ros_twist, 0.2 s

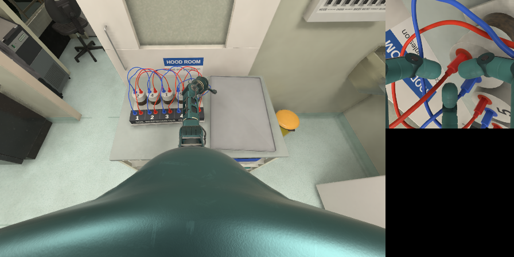R 749 -36 989, 64 4 -77, -48 80 -36, 22, tips 0 -19 136, 17 10 136, -17 10 137. Base. Head 0 63. Camera 93 0 1683, 46 0 -89, 0 -100 0

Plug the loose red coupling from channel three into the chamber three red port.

twist: {linear: {x: 0.011, y: 0.004, z: -0.008}, angular: {x: 0.00, y: 0.00, z: 0.00}}
gripper: {position: 0.022}
thumb: {thumb_x: 0.000, thumb_y: 0.000, thumb_z: 0.000}
index: {index_x: 0.000, index_y: 0.000, index_z: 0.000}
middle: {middle_x: 0.000, middle_y: 0.000, middle_z: 0.000}
cmd_vel: {linear: {x: 0.000, y: 0.000}, angular: {z: 0.00}}
head: {pan: 0.00, tilt: 0.00}
